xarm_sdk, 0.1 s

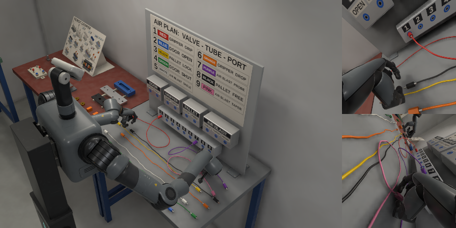R 634 -208 3, 41 6 -91, 8 99 10, 9, tips 18 29 107, 25 64 109, 6 44 75, -13 40 67. L 485 292 47, 0 -2 -100, -96 -29 0, 8, tips 17 -29 107, 25 -63 109, 6 -44 75, -13 -40 67. Base. Camera -334 -1164 1485, 47 61 -63, 79 -61 0
right.set_servo_cartesian([634.3, -207.8, 2.6, 173.5, 23.9, 173.0])
right.set_gripper_position(76)
right.move_thumb(17.5, 28.7, 107.1)
right.move_index(25.5, 63.7, 108.6)
right.move_middle(5.6, 43.9, 75.0)
right.move_ring(-13.1, 40.3, 66.8)
left.set_servo_cartesian([485.2, 292.2, 47.2, 179.9, -0.9, -73.2])
left.set_gripper_position(72)
left.move_thumb(17.1, -28.9, 107.2)
left.move_index(25.5, -63.5, 108.6)
left.move_middle(5.6, -43.6, 75.1)
left.move_ring(-13.1, -40.4, 66.6)
base.move(0.0, 0.0, 0.0)

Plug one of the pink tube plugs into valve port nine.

right.set_servo_cartesian([633.8, -208.6, -0.3, 173.6, 23.7, 173.1])
right.set_gripper_position(25)
right.move_thumb(17.6, 32.6, 107.2)
right.move_index(25.5, 58.7, 108.6)
right.move_middle(5.6, 43.9, 75.1)
right.move_ring(-13.2, 40.3, 66.9)
left.set_servo_cartesian([485.7, 292.0, 47.1, 179.9, -0.9, -73.2])
left.move_thumb(17.1, -28.7, 107.2)
left.move_index(25.8, -63.5, 108.5)
left.move_middle(5.6, -43.5, 75.1)
left.move_ring(-13.1, -40.4, 66.7)
base.move(0.1, 0.0, 0.0)
